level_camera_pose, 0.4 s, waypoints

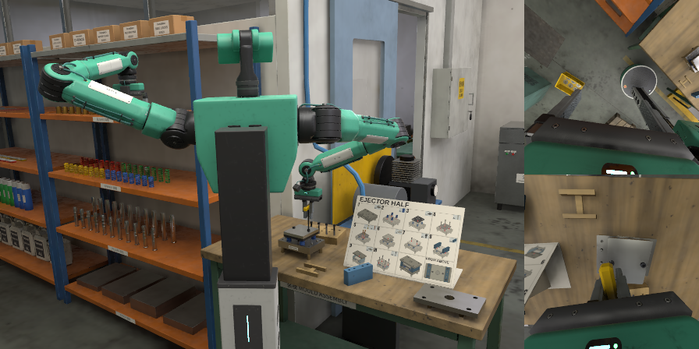R 176 594 1840, -1 100 0, -90 -1 44, 15. L -525 131 1786, 0 100 0, 100 0 -10, 110. Base. Camera 773, -1 22 98, 100 4 0
R544648710499600500410499544015 L369533697500600500600500490110 B500500500

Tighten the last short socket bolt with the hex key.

R544648710499600501483499599000
